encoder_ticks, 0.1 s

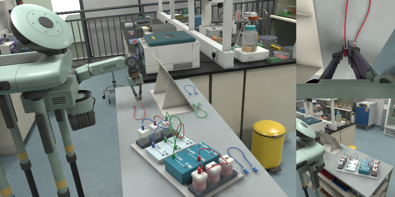R joints -108 101 78 108 78 93 79, 524 381 76, 8 4 -100, -98 -17 -9, 11. Torso joints 618. Base. Camera 427 -1152 750, 9 91 -41, 99 -14 -8
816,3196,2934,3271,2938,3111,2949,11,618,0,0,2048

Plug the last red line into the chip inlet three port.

792,3217,2871,3262,2911,3118,2964,8,618,0,0,2048
